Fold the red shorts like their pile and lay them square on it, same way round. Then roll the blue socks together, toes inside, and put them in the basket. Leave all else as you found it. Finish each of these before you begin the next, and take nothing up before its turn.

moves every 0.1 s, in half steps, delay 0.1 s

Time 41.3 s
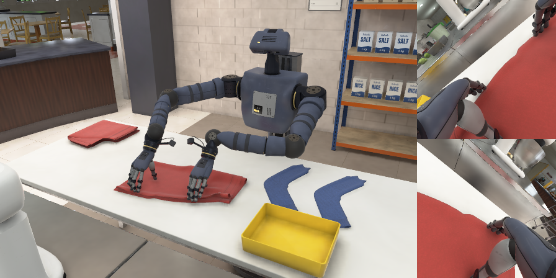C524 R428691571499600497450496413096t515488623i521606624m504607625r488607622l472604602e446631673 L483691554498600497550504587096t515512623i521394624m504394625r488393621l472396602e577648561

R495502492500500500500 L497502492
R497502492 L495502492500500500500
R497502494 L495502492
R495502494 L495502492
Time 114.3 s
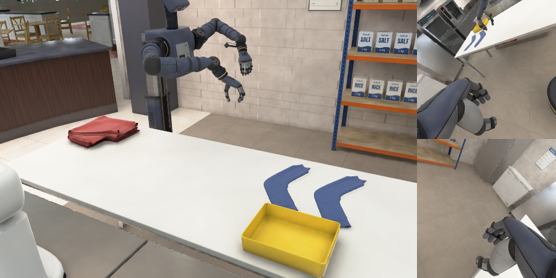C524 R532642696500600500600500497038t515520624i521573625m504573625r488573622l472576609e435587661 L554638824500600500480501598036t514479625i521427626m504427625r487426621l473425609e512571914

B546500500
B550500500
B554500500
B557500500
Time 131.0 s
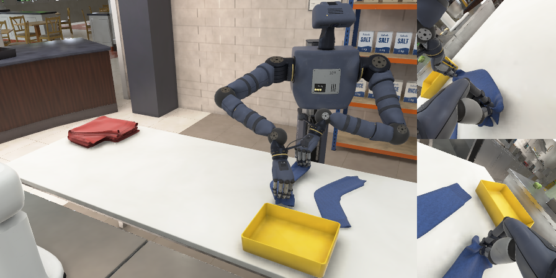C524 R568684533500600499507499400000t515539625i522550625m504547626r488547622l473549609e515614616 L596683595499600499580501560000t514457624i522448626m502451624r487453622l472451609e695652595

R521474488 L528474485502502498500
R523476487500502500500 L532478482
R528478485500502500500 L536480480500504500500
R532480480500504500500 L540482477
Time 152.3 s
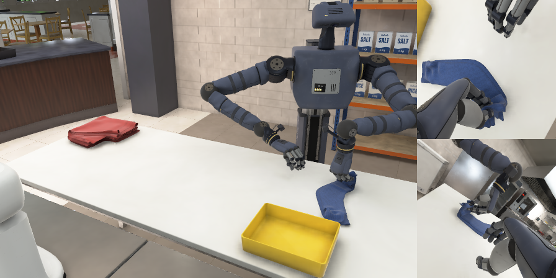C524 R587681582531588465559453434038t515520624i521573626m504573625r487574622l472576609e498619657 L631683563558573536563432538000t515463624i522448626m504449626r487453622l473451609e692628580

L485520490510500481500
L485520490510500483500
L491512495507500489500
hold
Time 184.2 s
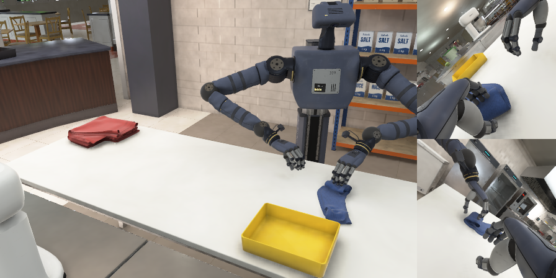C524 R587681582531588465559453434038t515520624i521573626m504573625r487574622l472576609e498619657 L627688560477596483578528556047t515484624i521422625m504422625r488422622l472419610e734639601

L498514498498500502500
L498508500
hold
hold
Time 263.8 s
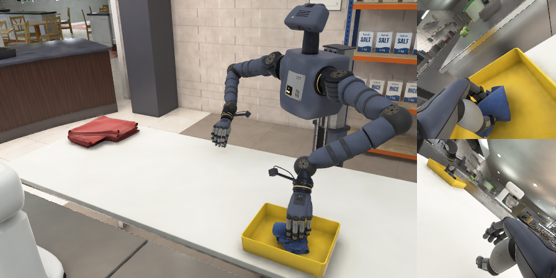C524 R511681642485588456472453416038t515520624i521573626m504573625r487574622l472576609e533620757 L561686480499600496533504594018t515474625i521441625m504441625r488446622l472445610e643604510

L500496502527498491500
L500496502525498491500r500501499
L500496500525498491500e483494496
L500496502527498491500
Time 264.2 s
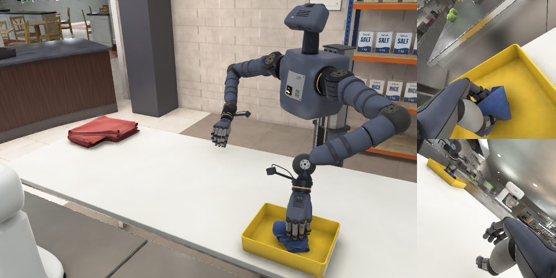C524 R511681642485588456472453416038t515520624i521573626m504573625r487574622l472576609e533620757 L562685481505599514531486594018t515474625i521441625m504441625r488446622l472446610e641603510

L500498502527496493500r500501500
L500500502525496493500
L502498502525498491500
L502498502527498491500
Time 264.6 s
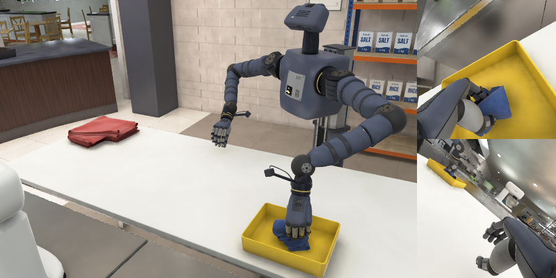C524 R511681642485588456472453416038t515520624i521573626m504573625r487574622l472576609e533620757 L562685482511593536527463589018t515474625i521441625m504441625r487447622l472446610e637603509

L500500502527498491500
L500500502525498491500
L500500502525498491500
L502500502527498493500
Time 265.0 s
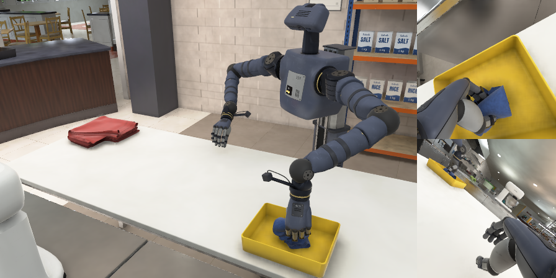C524 R511681642485588456472453416038t515520624i521573626m504573625r487574622l472576609e533620757 L562685483515585551524447581018t515474625i521441625m504441625r487447622l472446610e630604509

L502500502527498493500
L500500502525498493500
L500502502525498493500
L502502502527498493500m500501500
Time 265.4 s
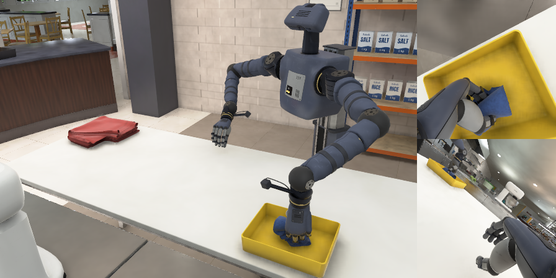C524 R511681642485588456472453416038t515520624i521573626m504573625r487574622l472576609e533620757 L563684484519570569519428567018t515474625i521441625m504441625r487447622l472446610e623607509

L500502502527498493500
L500502502525498491500
L500502502525498491500
L500502504525500493500
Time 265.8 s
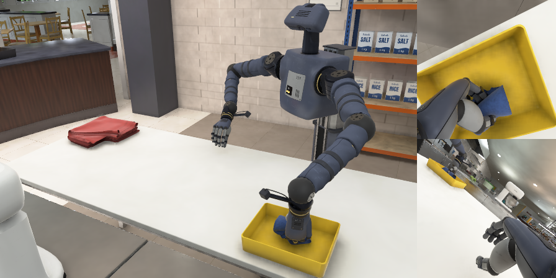C524 R511681642485589456472453416038t515520624i521573626m504573625r487574622l472576609e533620757 L563684485521556580514417554018t515474625i521441625m504442625r487447622l472446610e611612511

L500500504516500496500
hold
hold
hold
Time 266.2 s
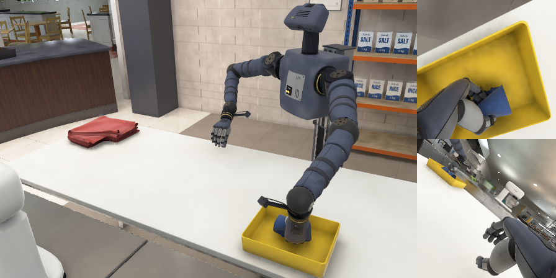C524 R511681642485588456472453416038t515520624i521573626m504573625r487574622l472576609e533620757 L563684486522547585512412546018t515474625i521441625m504442625r487447622l472446610e605614513

hold
L499494494488500503500i500502500
L497488490475500507500t500498499i500499500m500497500r500496500l499496500e560462479
L499488488469500508500t500500499i500493500m500492500r500491500l498489500e564460483
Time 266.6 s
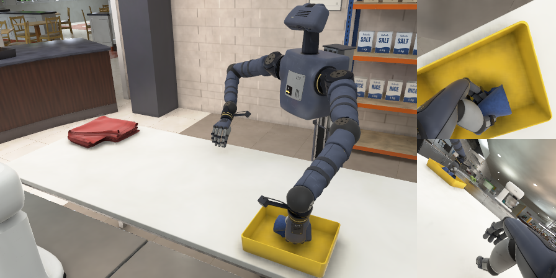C524 R511682642485589456472453416038t515520624i521573626m504573625r487574622l472576609e533620757 L563683485521553582513415551018t515474625i521441626m504442625r487447622l472445610e612610511

L499492488469500508500t500502500i500490500m500489500r500488500l500486500e553468488
L496496484469500508500i500491500r500491499
L494498485469500510500t500502500i500494500r500491500l501492500
L496500486469500510500i500498500
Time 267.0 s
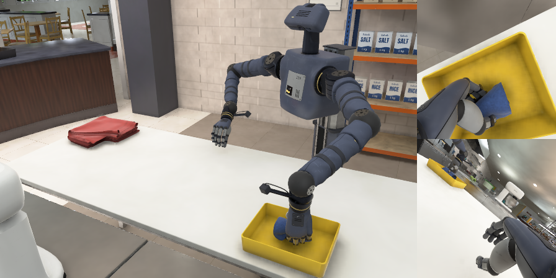C524 R511681642485588456472453416038t515520624i521573626m504573625r487574622l472576609e533620757 L562683481518572567518430569031t515476625i521431626m504431625r487434621l472431610e622605509

L499500490469498508500
L499500490471498507500i500501500
L497500490473500507500
L495500491475502507500
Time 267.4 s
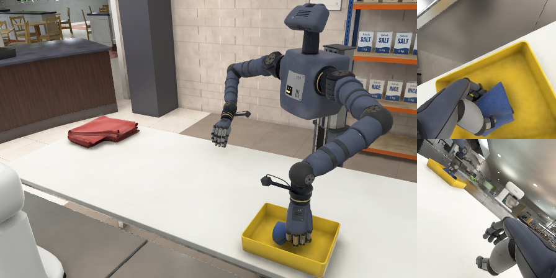C524 R512681642485588456472453416038t515520624i521573626m504573625r487574622l472576609e533620757 L561683478513586549521449583032t515477624i521430626m504430625r487430622l472428610e630603509

L497500492477500507500
L499500492479500506500t500499500
L499498490482500504500
L499498490484500504500
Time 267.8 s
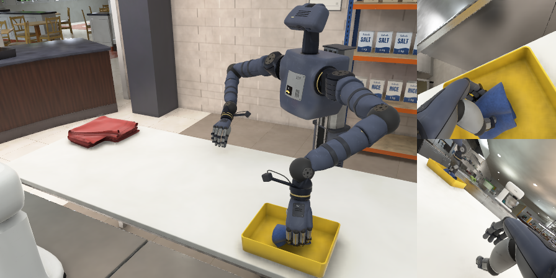C524 R512681642485588456472453416038t515520624i521573626m504573625r487574622l472576609e533620757 L560683475509594533523466591032t515477624i521430626m504430625r487430622l472428610e634602509

L497498490486500504500
L497500490488500503500
L497500490490500503500
L499500490492500503500
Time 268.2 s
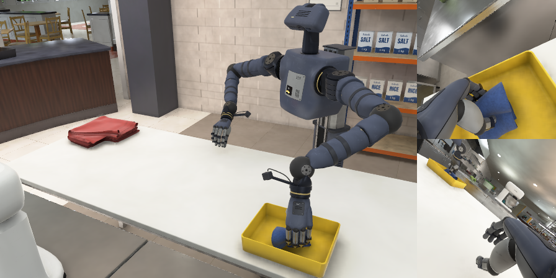C524 R511681642485588456472453416038t515520624i521573626m504573625r487574622l472576609e533620757 L560683473506597525524475594031t515476624i521430626m504430625r487430622l472428610e635602509

L499500492
L499502494498500500500
hold
hold
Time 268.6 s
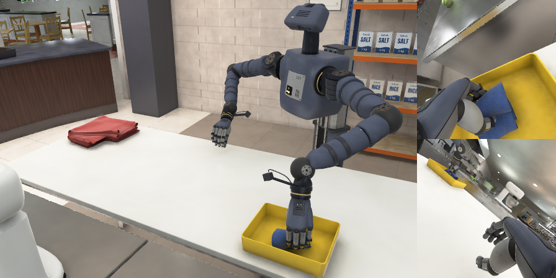C524 R511681642485588456472453416038t515520624i521573626m504573625r487574622l472576609e533620757 L559684471505597522524478594031t515476624i521430626m504430625r487430622l472428610e635602509

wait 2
L500490502498500500500
L498482502496500500500
L498476502494500501500
L498472504492502503500
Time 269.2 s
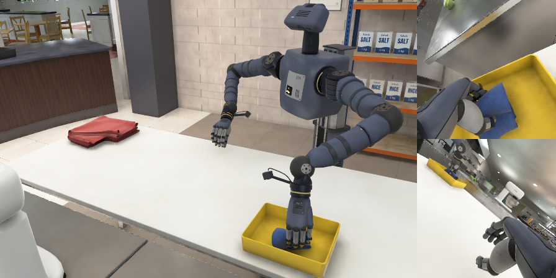C524 R511681642485589456472453416038t515520624i521573626m504573625r487574622l472576609e533620757 L559681471505598520524479595031t515476624i521430626m504430625r487430622l472428610e636602509

L503468508488504503500
L506466513484504504500
L506464519485506506500
L509466523485506506500
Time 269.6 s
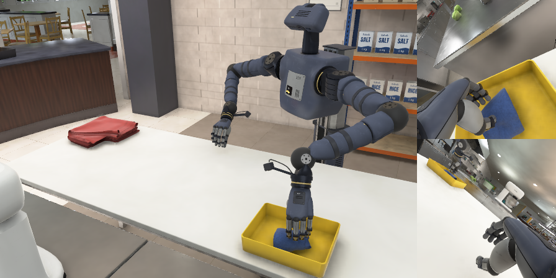C524 R511681642485589456472453416038t515520624i521573626m504573625r487574622l472576609e533620757 L560674473503599510527490596031t515476624i521430626m504430625r487430622l472428610e642600510

L513470525484506504500
L515474525484506504500
L517478526487504506500
L517480526489504505500
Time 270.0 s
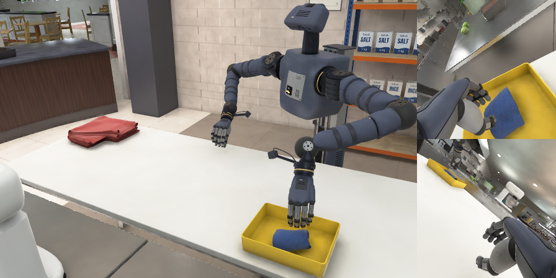C524 R511681642485588456472453416038t515520624i521573626m504573625r487574622l472576609e533620757 L563667479499600497532504595031t515476624i521430626m504430625r487430622l472428610e650599512

L517484526488504503500
L517486526488502503500
L515490523490502503500
L512492517494502503500
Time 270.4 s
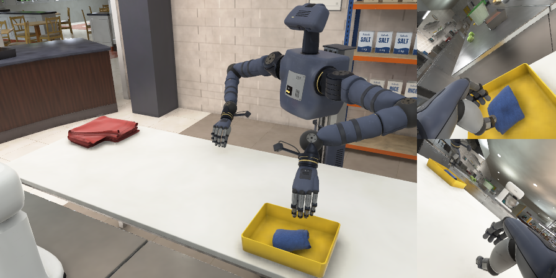C524 R511681642485588456472453416038t515520624i521573626m504573625r487574622l472576609e533620757 L566664483496599489533512594031t515476624i521430626m504430625r487430622l472428610e656599514

L507496511498502500500
hold
hold
L500500500500500500500
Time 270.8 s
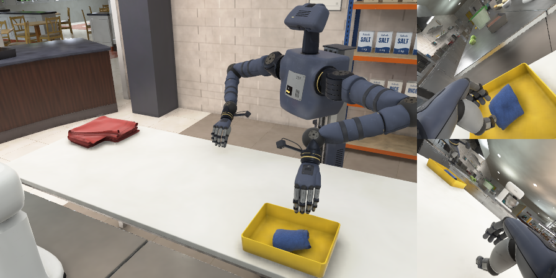C524 R511681642485588456472453416038t515520624i521573626m504573625r487574622l472576609e533620757 L567664485495599487534514593031t515476624i521430626m504430625r487430622l472428610e657599514

L500500500t500504500i500496500m500496500r500496500l501495500
L498504496496500500500t500513500i500488500m500487500r500487500l501490500
L495506492t500521500i500480500m500481500r500482500l501483499
L493508493496498502500t500525500i500475500m500476500r500480501l500480496
L493508493494498503500t500524499i500479499m500476500r500476500l500482494
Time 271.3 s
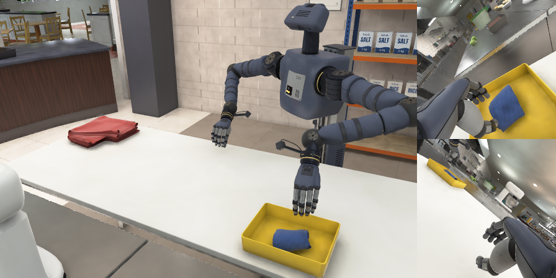C524 R511681642485588456472453416038t515520624i521573626m504573625r487574622l472576609e533620757 L566664484495599485534516593063t515492625i521414626m504414626r487414622l473413609e656599514

L493508493494498503500l500487495
L493506493494500503500t500508498i500493498r500490499
L493506493494500501500r500497499l499496498
L493506493494498501500
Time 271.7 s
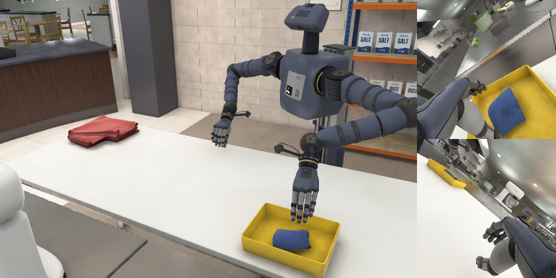C524 R511681642485588456472453416038t515520624i521573626m504573625r487574622l472576609e533620757 L565666482493598480533521592096t515512623i521395624m503394626r487394622l473398604e654599513

L493506493494498503500
L493508495494498503500
L493508495494500503500
L495506492494500503500
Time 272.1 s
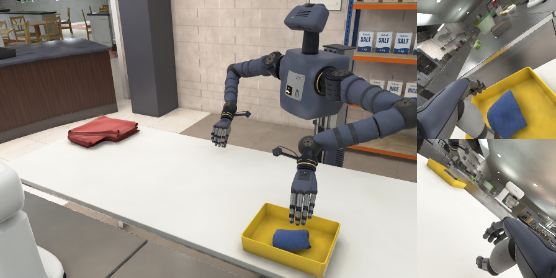C524 R511681642485588456472453416038t515520624i521573626m504573625r487574622l472576609e533620757 L563668481492597477531525592096t515512623i521395624m503394626r487393622l472396602e651600512

L495506491494498501500
L493508493494498501500
L491508495494500503500
L493508495494500503500
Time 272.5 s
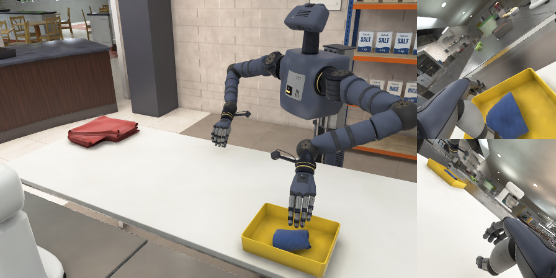C524 R511681642485588456472453416038t515520624i521573626m504573625r487574622l472576609e533620757 L561669478491596472530530591096t515512623i521395624m503394626r487393622l472396602e649601512

L498508496
L500512498496498500500
L500518502496500500500
L500524502496500502500
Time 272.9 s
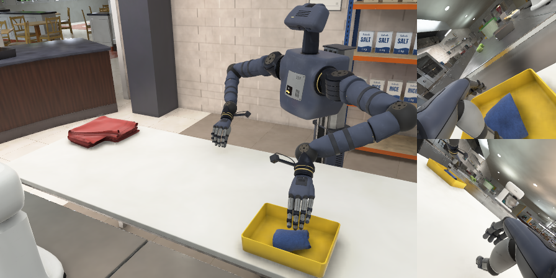C524 R511681642485588456472453416038t515520624i521573626m504573625r487574622l472576609e533620757 L561671478490595469530532590096t515512623i521395624m503394626r487393622l472396602e647602511

L500526502496500502500
L500528502494500503500
L502528502494500503500
L500528502494500501500e481500494
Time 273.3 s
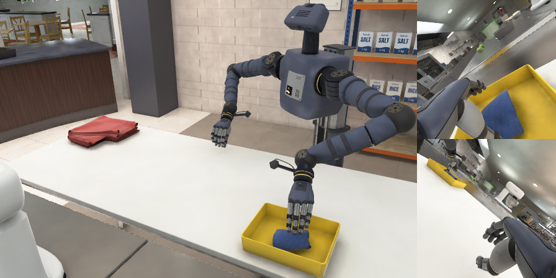C524 R511681642485588456472453416038t515520624i521573626m504573625r487574622l472576609e533620757 L561677478488593466529536589096t515512623i521395624m503394626r487393622l472396602e645603511

L500528500494500501500e479504496
L498522500494500503500e488506497
L502522502
L502516498496500500500
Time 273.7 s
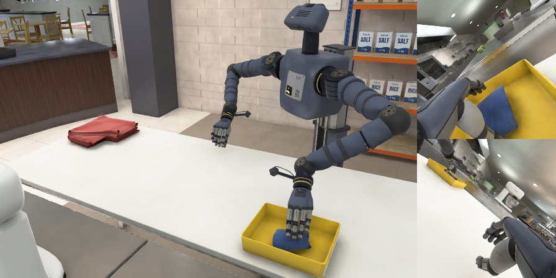C524 R511681642485588456472453416038t515520624i521573626m504573625r487574622l472576609e533620757 L561683478487592462529540587096t515512623i521395624m504394626r487393622l472396602e641604510

L499508494496500500500
L497500492496500500500
L495496489494500503500
L494496487492500503500
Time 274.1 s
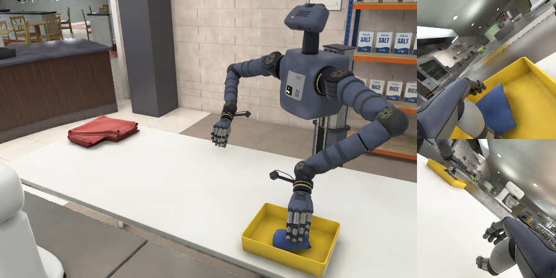C524 R511681642485588456472453416038t515520624i521573626m504573625r487574622l472576609e533620757 L561684477487591460529542586096t515512623i521395624m504394626r487393622l472396602e640605510

L496496484490500503500
L496496484490500503500
L494496485492500503500
L494498485492500503500
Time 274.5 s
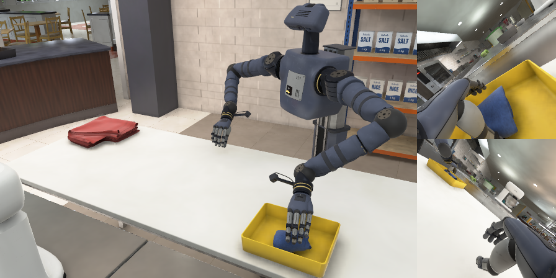C524 R511681642485588456472453416038t515520624i521573626m504573625r487574622l472576609e533620757 L560683473485587454528549583096t515512623i521395624m504394626r487393622l472396602e639606510

L494498485492500503500
L496498484
L497498490498500500500
hold
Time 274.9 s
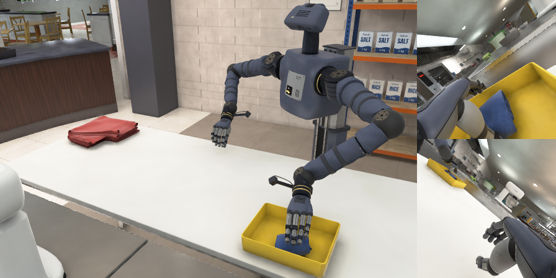C524 R511681642485588456472453416038t515520624i521573626m504573625r487574622l472576609e533620757 L558683470484585450527552581096t515512623i521395624m504394626r487393622l472396602e638607510

L500500500
hold
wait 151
L498500496498500502500
L493498495496500502500
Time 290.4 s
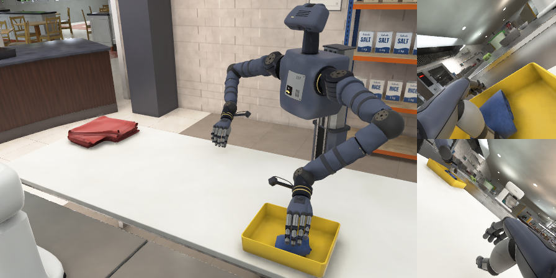C524 R511681642485588456472453416038t515520624i521573626m504573625r487574622l472576609e533620757 L558683469483585449526553580096t515513623i521395624m504394626r487393622l472396602e637607510

L491498491
L491500489498500500500
L491500489498500500500
L493498491496500500500
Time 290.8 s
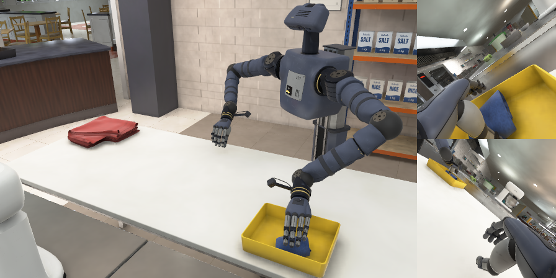C524 R511681642485588456472453416038t515520624i521573626m504573625r487574622l472576609e533620757 L556682467483584448526555579096t515513623i521395624m504394626r487393622l472396602e635607509

L493498491
L493500489
L493500489
L493500493
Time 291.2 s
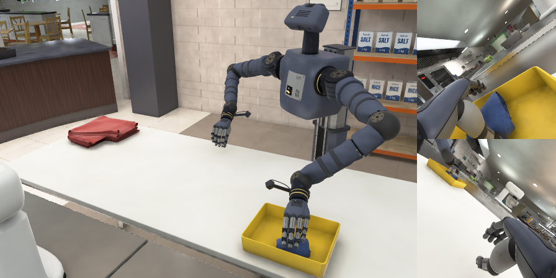C524 R511681642485588456472453416038t515520624i521573626m504573625r487574622l472576609e533620757 L555682465483583447526556579096t515513623i521395624m504394626r487393622l472396602e634608509

hold
L500498498
hold
hold
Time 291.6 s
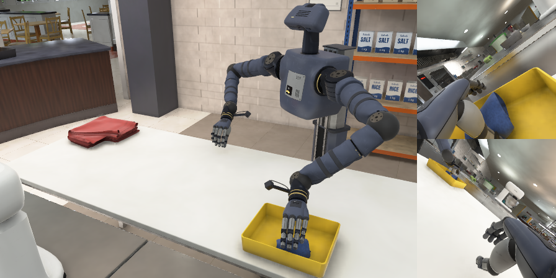C524 R511681642485588456472453416038t515520624i521573626m504573625r487574622l472576609e533620757 L554682464483583447526556579096t515513623i521395624m504394626r487393622l472396602e634608509

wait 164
L503496510502500500500
L506490519
L508480521504500500500
L510474519508502497500
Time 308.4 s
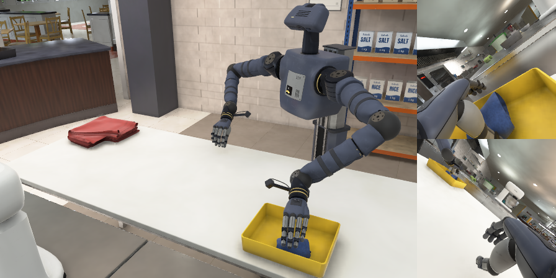C524 R511681642485589456472453416038t515520624i521573626m504573625r487574622l472576609e533620757 L555681467483584448526555579096t515513623i521395624m504394626r487393622l472396602e636607509

L510464517508502497500
L510456517508502497500
L510454519510504497500
L511454523512504497500
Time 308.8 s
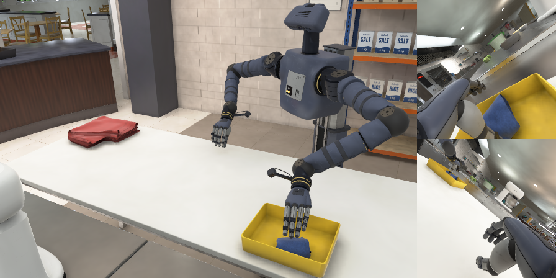C524 R511681642485588456472453416038t515520624i521573626m504573625r487574622l472576609e533620757 L558671471484587454529548582096t515513623i521395624m504394626r487393622l472396602e644603510

L512454531511508495500
L510454539509510495500
L509458547509512495500
L508460551511512495500
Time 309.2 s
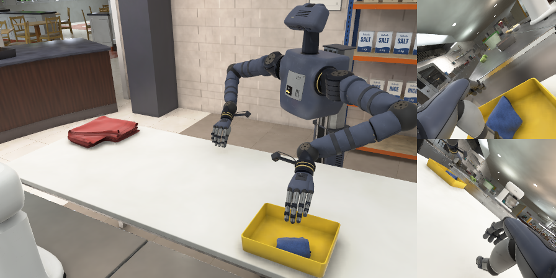C524 R511681642485588456472453416038t515520624i521573626m504573625r487574622l472576609e533620757 L560663479484591461535542584096t515513623i521395624m504394626r487393622l472396602e653600513

L506470554511512495500
L502482554511514495500
L498492555510516497500
L494496555508516497500
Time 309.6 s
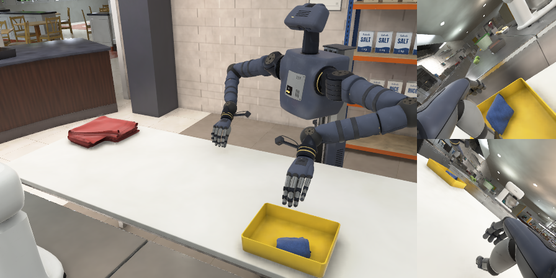C524 R511681642485588456472453416038t515520624i521573626m504573625r487574622l472576609e533620757 L561657491484594470545534583096t515513623i521395624m504394626r487393622l472396602e657599514

L492496557506516495500
L488496558506516495500
L484498558506516495500
L482500558506514495500
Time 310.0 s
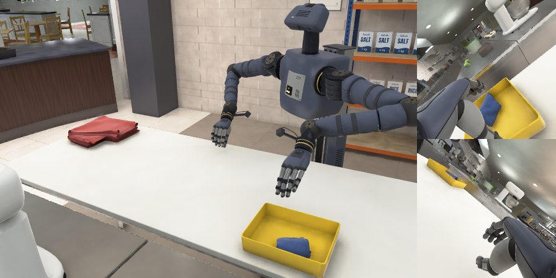C524 R511681642485588456472453416038t515520624i521573626m504573625r487574622l472576609e533620757 L559657503484596476556529578096t515513623i521395624m504394626r487393622l472396602e656599514

L480498559506514495500
L478498557506514495500
L478498555506514495500
L476498553506514497500
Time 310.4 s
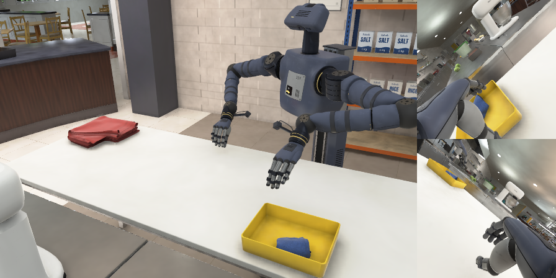C524 R511681642485588456472453416038t515520624i521573626m504573625r487574622l472576609e533620757 L554656518485597482566523572096t515513623i521395624m504394626r487393622l472396602e650600512

L475498549504512498500e462498488
L477500547504512498500e460496488
L477500543504510498500e461496490
L478500539504510498500
